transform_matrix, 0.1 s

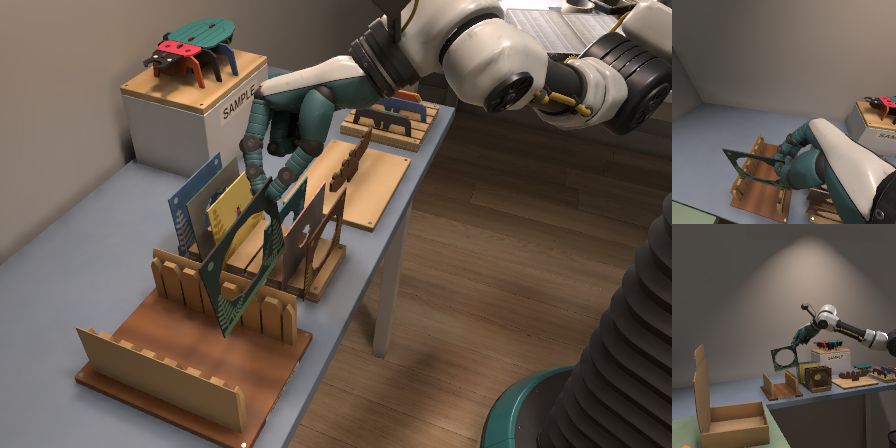R 611 -358 223, 56 21 -80, 39 -92 3, 0, tips 15 40 124, 23 53 125, 7 52 124, -10 43 56, -22 42 51. Base. Camera 847 -6 540, -51 -56 -65, -76 65 4
matrix: 0.730 0.390 0.561 0.611 0.331 -0.920 0.209 -0.358 0.598 0.033 -0.801 0.223; gripper: 0.000; thumb: 0.015 0.040 0.124; index: 0.023 0.053 0.125; middle: 0.007 0.052 0.124; ring: -0.010 0.043 0.056; little: -0.022 0.042 0.051
base: 0.000 0.000 0.000

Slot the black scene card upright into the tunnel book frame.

matrix: 0.670 0.434 0.602 0.616 0.382 -0.897 0.222 -0.341 0.637 0.081 -0.767 0.205; gripper: 0.001; thumb: 0.017 0.055 0.118; index: 0.022 0.045 0.122; middle: 0.005 0.047 0.122; ring: -0.010 0.044 0.056; little: -0.021 0.042 0.051
